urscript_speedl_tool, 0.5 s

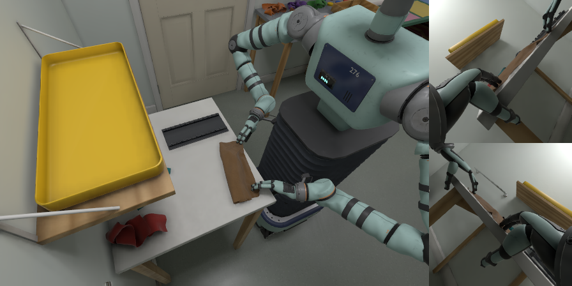R 144 728 553, -38 76 -53, -44 -65 -62, 75, tips 13 -5 105, 18 83 105, 4 83 105. L 193 724 322, -64 76 7, 76 65 -8, 75, tips 13 5 105, 18 -83 106, 4 -83 106. Base. Camera 709, 2 80 59, 100 -3 0

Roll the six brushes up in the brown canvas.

speedl(in_tool([0.000, 0.000, 0.000, 0.00, 0.00, 0.00]), a=5) # right
rq_move(64) # right
set_thumb([0.000, 0.000, 0.000]) # right
set_index([-0.002, 0.001, 0.002]) # right
set_middle([-0.003, 0.001, 0.001]) # right
speedl(in_tool([0.001, 0.002, 0.005, 0.00, 0.00, 0.00]), a=5) # left
rq_move(17) # left
set_thumb([0.000, 0.000, 0.000]) # left
set_index([0.000, 0.000, 0.000]) # left
set_middle([0.000, 0.000, 0.000]) # left
set_base([0.000, 0.000, 0.000])
